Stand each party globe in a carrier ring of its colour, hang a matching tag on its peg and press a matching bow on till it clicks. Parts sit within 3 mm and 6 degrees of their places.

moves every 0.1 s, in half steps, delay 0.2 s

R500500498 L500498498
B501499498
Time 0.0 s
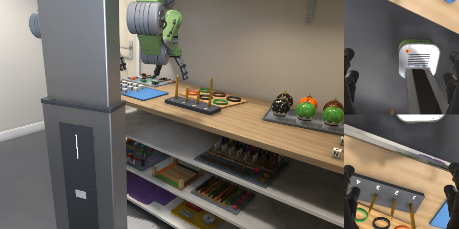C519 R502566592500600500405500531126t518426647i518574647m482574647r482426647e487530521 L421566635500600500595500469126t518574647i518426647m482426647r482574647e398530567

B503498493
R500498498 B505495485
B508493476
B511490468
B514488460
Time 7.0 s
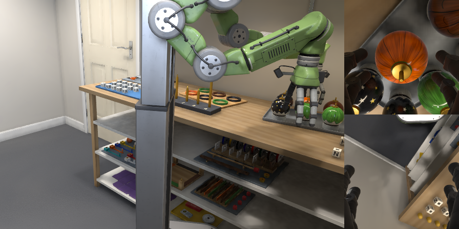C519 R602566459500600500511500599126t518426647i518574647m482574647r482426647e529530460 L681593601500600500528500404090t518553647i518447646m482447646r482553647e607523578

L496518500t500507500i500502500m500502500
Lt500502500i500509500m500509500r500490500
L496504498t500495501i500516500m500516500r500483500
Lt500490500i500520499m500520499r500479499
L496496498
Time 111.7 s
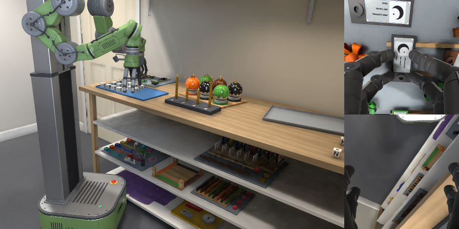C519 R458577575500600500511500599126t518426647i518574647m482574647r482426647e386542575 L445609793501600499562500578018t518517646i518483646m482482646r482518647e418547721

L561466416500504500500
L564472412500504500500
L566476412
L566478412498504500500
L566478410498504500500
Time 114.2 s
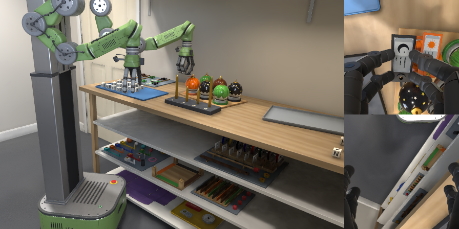C519 R458577575500600500511500599126t518426647i518574647m482574647r482426647e386542575 L526577685499600500575500566018t518517646i518483646m482482646r482518647e453538678

L559478420
L552480429498504498500
L542484442
L533490457
L521496470
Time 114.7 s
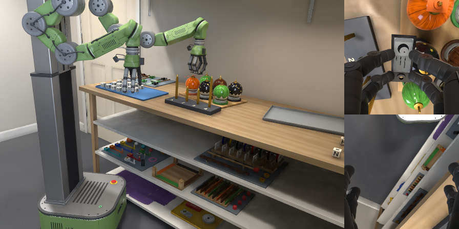C519 R459577575500600500511500599126t518426647i518574647m482574647r482426647e386542575 L542572664499600500577500564018t518517646i518483646m482482646r482518647e468529669

L510502485
L502504496
L498506502500502500500
L498504502
L496502500500500500500
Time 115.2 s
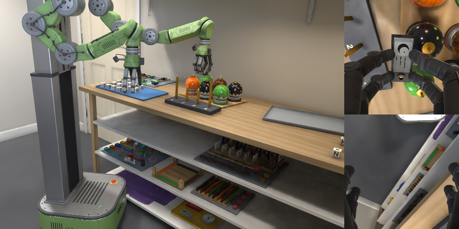C519 R458577575500600500511500599126t518426647i518574647m482574647r482426647e386542575 L548572657500600500577500563018t518517646i518483646m482482646r482518647e473526665

L498500500
Le496488502
hold
hold
L502498520
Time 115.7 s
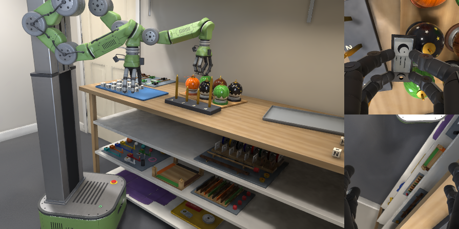C519 R458577575500600500511500599126t518426647i518574647m482574647r482426647e386542575 L548573657499600500578500563018t518517646i518483646m482482646r482518647e473525665

L508498539500498500500
L513502550500496500500
L513506550
L510512543500498500500
L508514535500498498500
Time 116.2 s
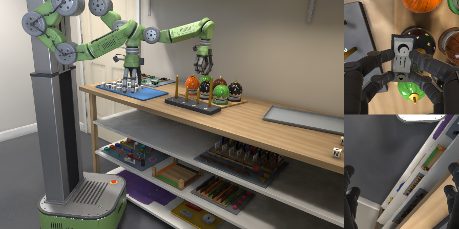C519 R458577575500600500511500599126t518426647i518574647m482574647r482426647e386542575 L550573663499600500577500564018t518517646i518483646m482482646r482518647e474524669

L506514523
L502510516
L499508508
L498508504500498500500
L498510502
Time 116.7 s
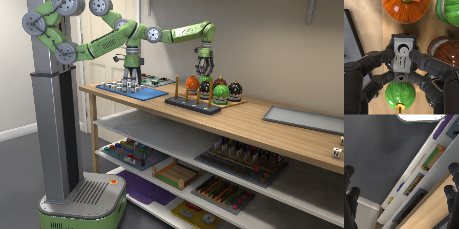C519 R458577575500600500511500599126t518426647i518574647m482574647r482426647e386542575 L552577672500600500576500565018t518517646i518483646m482482646r482518647e476523673

L498514500
L498518500
L498520500
L496514500
hold
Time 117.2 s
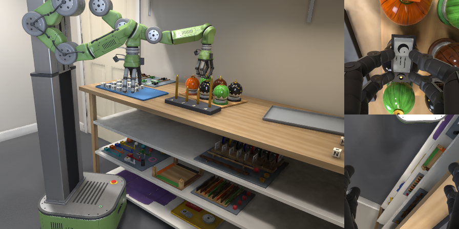C519 R458577575500600500511500599126t518426647i518574647m482574647r482426647e386542575 L552580672499600500575501566018t518517646i518483646m482482646r482518647e476524673

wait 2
L498498500
Lm500514495
Lt500496499i500508498m500509497r500490497
Lt500502500i500499500m500501499r500499499
Lt500507501i500494501m500495500r500505500
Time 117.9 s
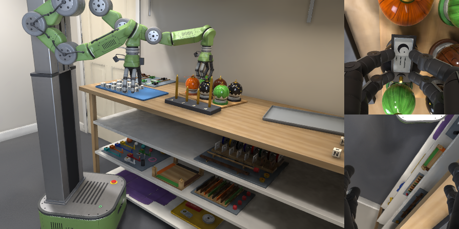C519 R458577575500600500511500599126t518426647i518574647m482574647r482426647e386542575 L552583672500600500575500566018t518517646i518483646m482482646r482518647e475525673

Lt500507501i500493501m500494500r500506500
hold
Li500497500
hold
hold
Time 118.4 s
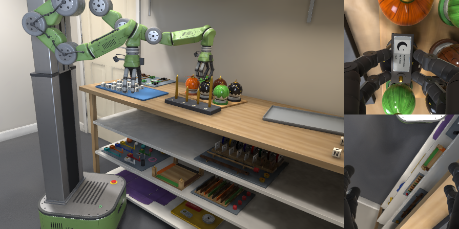C519 R458577575500600500511500599126t518426647i518574647m482574647r482426647e386542575 L552583672500600500575500566031t518524647i518476647m482476646r482524647e475525673

hold
hold
hold
L496498502
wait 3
L487480509t500505500i500495500m500495500r500505500
L474464519t500511500i500489500m500489500r500511500
L449464543500498500500t500510500
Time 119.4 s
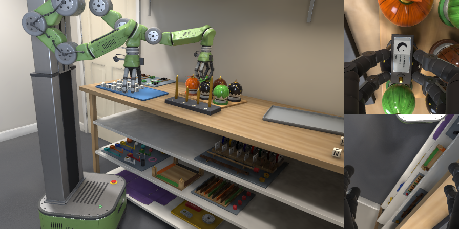C519 R458577575500600500511500599126t518426647i518574647m482574647r482426647e386542575 L552583672500600500575500566032t518524647i518476647m482476647r482524647e475525673

L427476563500496500500i500493500m500493500
L414488573500494502500
L411496577500494502500
L411506577
L413514577502496502500
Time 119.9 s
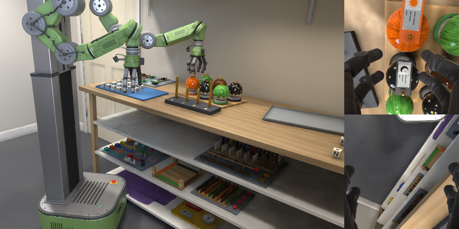C519 R458577575500600500511500599126t518426647i518574647m482574647r482426647e386542575 L539576684501600500574500567054t518535647i518465647m482465647r482535647e464533678

L413518577502494502500
L413520577
L411520577500496502500
L411520577500494504500
L411518577500494502500
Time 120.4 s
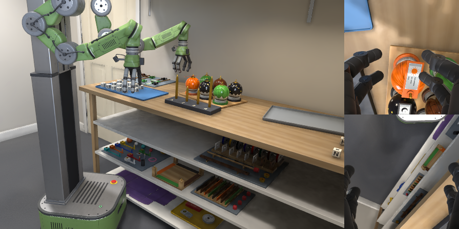C519 R458577575500600500511500599126t518426647i518574647m482574647r482426647e386542575 L518579704501600500571499570055t518535647i518465647m482465647r482535647e446541685

L412518575502494502500
L412520575502496502500
L414520575500496502500
L414518575500496502500
L414518575502494502500
